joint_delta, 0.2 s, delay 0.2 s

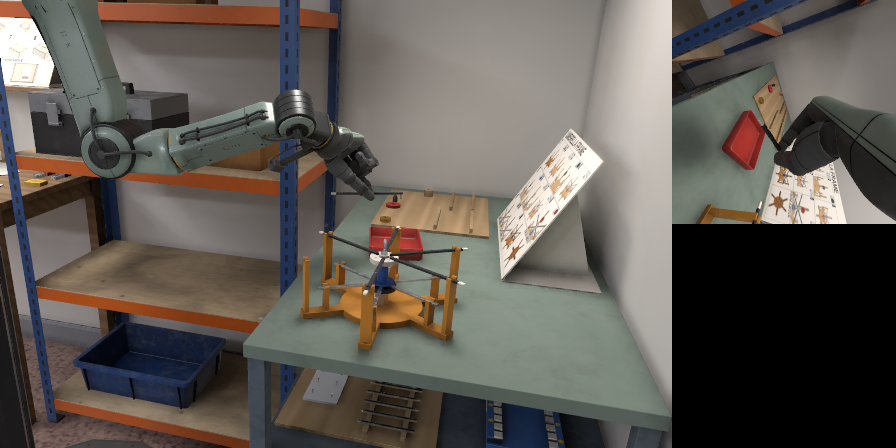R joints 33 8 101 44 -71 -97, 629 -189 162, 57 -27 -78, 59 79 16, 0, tips 19 46 148, 22 66 150, 8 54 76, -14 51 68. Torso joints 781. Base. Camera 17 -1144 470, 46 83 -32, 88 -48 3

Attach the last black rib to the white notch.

R661534531593292415500t502511497i502489496m500500500r500500500 B500500500
